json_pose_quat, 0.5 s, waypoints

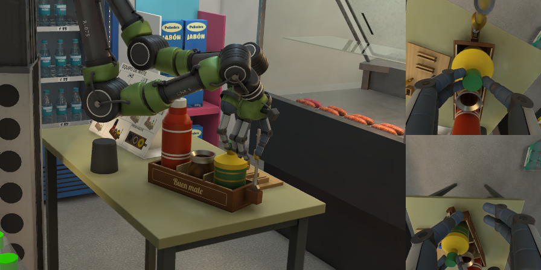R 504 -351 206, 0 0 -100, -86 -51 0, 32, tips 0 -25 145, 12 24 146, -12 24 146. L 488 -176 177, 0 -1 -100, -73 -68 0, 25, tips 0 21 145, 12 -20 146, -12 -21 146. Base. Camera 182 -1785 666, 13 95 -28, 99 -12 5
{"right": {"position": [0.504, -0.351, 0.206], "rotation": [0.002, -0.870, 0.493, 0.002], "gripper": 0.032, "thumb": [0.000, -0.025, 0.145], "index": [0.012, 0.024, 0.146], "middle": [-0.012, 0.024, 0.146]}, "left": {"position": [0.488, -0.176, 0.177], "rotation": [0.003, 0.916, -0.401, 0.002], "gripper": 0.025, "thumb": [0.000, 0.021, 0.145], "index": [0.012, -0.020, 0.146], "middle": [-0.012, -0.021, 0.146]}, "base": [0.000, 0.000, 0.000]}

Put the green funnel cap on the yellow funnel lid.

{"right": {"index": [0.012, 0.023, 0.146]}, "left": {"position": [0.487, -0.176, 0.162], "gripper": 0.010, "thumb": [0.000, 0.013, 0.143], "index": [0.012, -0.013, 0.144], "middle": [-0.012, -0.012, 0.144]}}
